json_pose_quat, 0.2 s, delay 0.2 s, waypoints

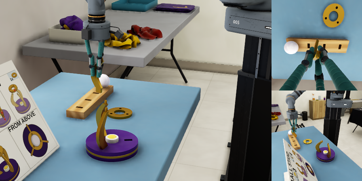R 449 -430 126, 0 -1 -100, 27 96 -1, 16. Camera 1404 788 614, -65 -68 -34, -73 69 2
{"arm": {"position": [0.449, -0.430, 0.126], "rotation": [0.000, 0.137, 0.991, -0.007], "gripper": 0.016}}

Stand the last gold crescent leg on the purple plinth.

{"arm": {"position": [0.474, -0.387, 0.125], "rotation": [0.000, 0.285, 0.959, -0.007], "gripper": 0.001}}
